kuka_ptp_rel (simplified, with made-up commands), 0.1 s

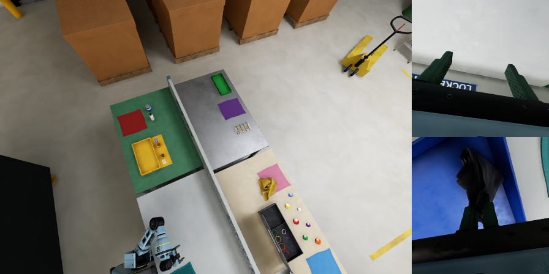R joints 135 72 -83 99 -71 100 -152, 487 -397 94, -3 24 -97, -4 97 24, 9. L joints 159 50 -84 128 -84 103 -88, 448 224 215, 48 13 -87, -27 96 0, 90. Torso joints 254. Base. Camera 643 575 1970, 10 36 -93, 99 -16 5

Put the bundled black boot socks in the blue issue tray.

R: PTP_REL {A1 -1.64, A2 0.71, A3 -0.07, A4 -2.92, A5 1.24, A6 -0.77, A7 -3.76}
R: GRIP(4.6)
